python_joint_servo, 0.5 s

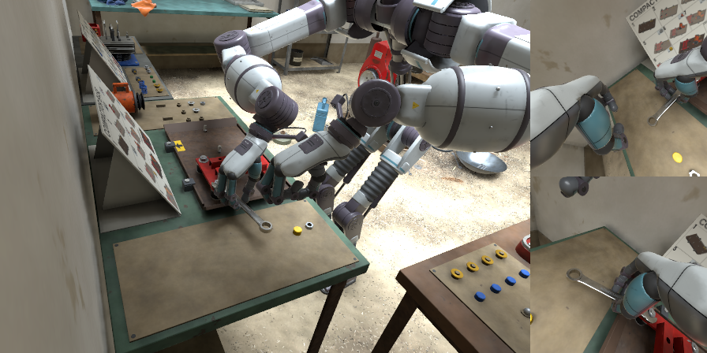R joints 93 9 -88 95 32 -79 78, 679 248 58, -1 5 -100, 98 22 0, 14, tips 22 40 153, 34 74 153, 9 75 154. L joints 108 83 -92 119 61 -52 42, 649 417 175, 0 0 -100, -100 9 0, 16, tips 24 -33 133, 26 -84 135, 9 -54 93. Torso joints 453. Base. Camera 978 856 608, -42 -70 -57, -89 44 12
right.servo_j([1.621, 0.149, -1.530, 1.661, 0.559, -1.372, 1.360])
right.gripper.move(0.014)
right.move_thumb(0.022, 0.040, 0.153)
right.move_index(0.034, 0.074, 0.153)
right.move_middle(0.009, 0.075, 0.154)
left.servo_j([1.888, 1.446, -1.597, 2.081, 1.064, -0.908, 0.725])
left.gripper.move(0.016)
left.move_thumb(0.024, -0.033, 0.133)
left.move_index(0.026, -0.084, 0.135)
left.move_middle(0.009, -0.054, 0.093)
torso.move(0.453)
base.move(0.000, 0.000, 0.000)

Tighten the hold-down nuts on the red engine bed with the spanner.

right.servo_j([1.610, 0.108, -1.511, 1.608, 0.531, -1.457, 1.449])
right.gripper.move(0.000)
right.move_thumb(0.025, 0.063, 0.145)
right.move_index(0.032, 0.066, 0.151)
right.move_middle(0.008, 0.066, 0.150)
left.servo_j([1.888, 1.445, -1.597, 2.079, 1.064, -0.908, 0.725])
left.move_thumb(0.024, -0.032, 0.133)
left.move_middle(0.009, -0.054, 0.092)
